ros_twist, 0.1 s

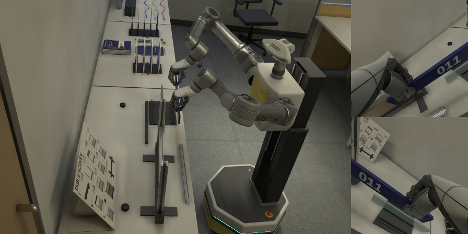R 546 -179 280, 2 -1 -100, 100 -9 2, 3, tips 17 40 133, 25 59 135, 7 59 135, -11 46 60. L 570 61 281, 2 1 -100, -99 10 -2, 3, tips 17 -41 133, 25 -60 135, 6 -61 134, -11 -46 60. Base. Camera 894 1442 1317, -17 -77 -61, -98 15 9

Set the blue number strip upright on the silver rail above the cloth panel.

right_twist: {linear: {x: 0.044, y: 0.212, z: 0.129}, angular: {x: 0.00, y: 0.00, z: 0.00}}
right_gripper: {position: 0.000}
right_thumb: {thumb_x: 0.000, thumb_y: 0.007, thumb_z: 0.009}
right_index: {index_x: 0.000, index_y: 0.000, index_z: 0.000}
right_middle: {middle_x: 0.000, middle_y: 0.000, middle_z: 0.000}
right_ring: {ring_x: 0.000, ring_y: 0.000, ring_z: 0.000}
left_twist: {linear: {x: 0.046, y: 0.214, z: 0.123}, angular: {x: 0.00, y: 0.00, z: 0.00}}
left_gripper: {position: 0.000}
left_thumb: {thumb_x: 0.000, thumb_y: 0.000, thumb_z: 0.000}
left_index: {index_x: 0.000, index_y: 0.000, index_z: 0.000}
left_middle: {middle_x: 0.000, middle_y: 0.000, middle_z: 0.000}
left_ring: {ring_x: 0.000, ring_y: 0.000, ring_z: 0.000}
cmd_vel: {linear: {x: 0.000, y: 0.000}, angular: {z: 0.00}}
